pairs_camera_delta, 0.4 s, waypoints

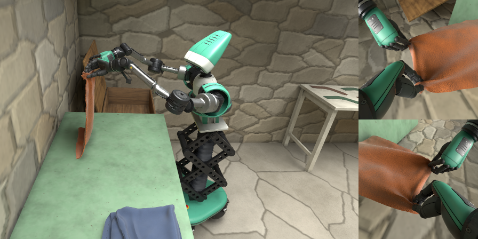R -505 -308 1550, -95 26 18, -4 47 -88, 2, tips 15 36 125, 22 53 127, 5 52 127, -13 47 122, -28 49 109. L -473 -229 1396, -86 46 -19, 43 47 -77, 4, tips 15 -38 125, 22 -54 127, 3 -59 124, -13 -50 121, -27 -51 110. Base. Camera 1750, 11 -88 -47

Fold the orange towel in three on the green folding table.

R: position x=+48 y=+32 z=+31 rotation rx=+0.3 ry=+1.9 rz=-5.5 grip=-2 thumb thumb_x=+5 thumb_y=+40 thumb_z=-22 index index_x=-3 index_y=-26 index_z=-13 middle middle_x=+0 middle_y=-14 middle_z=-8 ring ring_x=+0 ring_y=+1 ring_z=+0 little little_x=+0 little_y=+0 little_z=+0 | L: position x=+48 y=+34 z=+28 rotation rx=+1.9 ry=+3.4 rz=-3.5 grip=-4 thumb thumb_x=+5 thumb_y=-39 thumb_z=-21 index index_x=-4 index_y=+27 index_z=-13 middle middle_x=+1 middle_y=+8 middle_z=-4 little little_x=+0 little_y=+0 little_z=+0
